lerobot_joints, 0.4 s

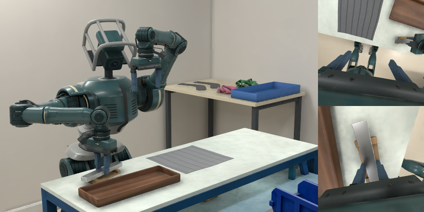R joints 105 66 -102 112 -84 90 -59, 414 -303 29, 0 -1 -100, -96 -27 0, 30. L joints 145 5 -103 76 -36 98 -111, 351 -34 303, 0 0 -100, 0 -100 0, 110. Torso joints 263. Base. Camera 1808 -1199 622, -75 63 -21, 65 76 -2
{"right_j1.pos": 105.5, "right_j2.pos": 65.6, "right_j3.pos": -101.8, "right_j4.pos": 112.3, "right_j5.pos": -83.5, "right_j6.pos": 90.2, "right_j7.pos": -59.4, "right_grip.pos": 27, "left_j1.pos": 144.7, "left_j2.pos": 5.0, "left_j3.pos": -102.6, "left_j4.pos": 76.0, "left_j5.pos": -35.8, "left_j6.pos": 98.1, "left_j7.pos": -111.3, "left_grip.pos": 100, "t1.pos": 263.3, "forward.pos": 0.0, "left.pos": 0.0, "turn_left.pos": 0.0}

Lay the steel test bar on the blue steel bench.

{"right_j1.pos": 110.9, "right_j2.pos": 58.2, "right_j3.pos": -100.5, "right_j4.pos": 111.3, "right_j5.pos": -77.6, "right_j6.pos": 93.3, "right_j7.pos": -51.4, "right_grip.pos": 0, "left_j1.pos": 146.2, "left_j2.pos": 15.6, "left_j3.pos": -108.7, "left_j4.pos": 90.9, "left_j5.pos": -36.8, "left_j6.pos": 91.2, "left_j7.pos": -98.2, "left_grip.pos": 80, "t1.pos": 263.8, "forward.pos": -0.2, "left.pos": 0.1, "turn_left.pos": 0.0}
